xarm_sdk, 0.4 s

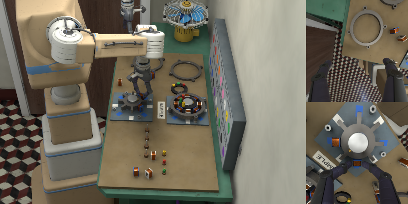R 326 -56 884, -2 0 -100, -49 87 1, 23, tips 0 -20 145, 0 19 146. L 336 271 987, 0 0 -100, 0 -100 0, 126, tips 0 75 146, 0 -74 147. Base. Camera -10 -1384 2049, 21 72 -66, 97 -26 3
right.set_servo_cartesian([325.9, -55.8, 884.5, 179.5, -1.2, -150.9])
right.set_gripper_position(153)
right.move_thumb(0.0, -19.8, 145.1)
right.move_index(0.0, 19.5, 146.2)
left.set_servo_cartesian([336.5, 271.0, 987.4, 179.8, -0.2, 0.0])
left.set_gripper_position(850)
left.move_thumb(0.0, 74.6, 146.0)
left.move_index(0.0, -74.0, 146.6)
base.move(0.0, 0.0, 0.0)

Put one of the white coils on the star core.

right.set_servo_cartesian([325.3, -60.4, 896.7, 179.5, -1.3, -151.6])
right.set_gripper_position(192)
right.move_thumb(0.0, -22.3, 145.4)
right.move_index(0.0, 22.5, 146.2)
left.set_servo_cartesian([336.5, 271.0, 987.4, 179.9, -0.2, 0.0])
